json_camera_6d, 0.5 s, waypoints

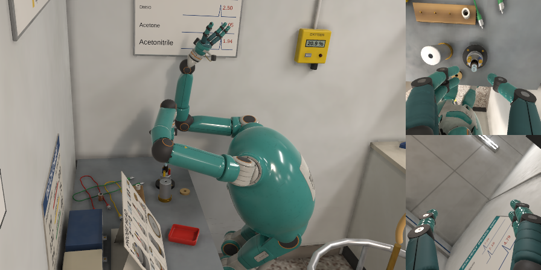R 67 -465 1773, 59 -67 -45, 47 -17 86, 126, tips 0 -75 146, 12 74 147, -12 74 147. L -164 95 1899, -6 92 38, -21 -39 90, 50, tips 0 34 145, 12 -33 147, -12 -33 147. Base. Camera 1872, 8 -91 -42
{"right": {"position": [0.067, -0.465, 1.773], "rotation": [0.659, 0.721, -0.214, 0.471, -0.173, 0.865], "gripper": 0.126, "thumb": [0.000, -0.075, 0.146], "index": [0.012, 0.074, 0.147], "middle": [-0.012, 0.074, 0.147]}, "left": {"position": [-0.164, 0.095, 1.899], "rotation": [-0.975, 0.025, -0.223, -0.215, -0.389, 0.896], "gripper": 0.050, "thumb": [0.000, 0.034, 0.145], "index": [0.012, -0.033, 0.147], "middle": [-0.012, -0.033, 0.147]}, "base": [0.000, 0.000, 0.000]}

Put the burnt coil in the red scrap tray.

{"right": {"position": [0.068, -0.464, 1.773], "rotation": [0.658, 0.722, -0.214, 0.471, -0.174, 0.865], "gripper": 0.126, "thumb": [0.000, -0.075, 0.146], "index": [0.012, 0.074, 0.147], "middle": [-0.012, 0.074, 0.147]}, "left": {"position": [-0.168, 0.100, 1.903], "rotation": [-0.974, 0.019, -0.226, -0.215, -0.393, 0.894], "gripper": 0.045, "thumb": [0.000, 0.030, 0.145], "index": [0.012, -0.029, 0.147], "middle": [-0.012, -0.029, 0.147]}, "base": [0.000, 0.000, 0.000]}
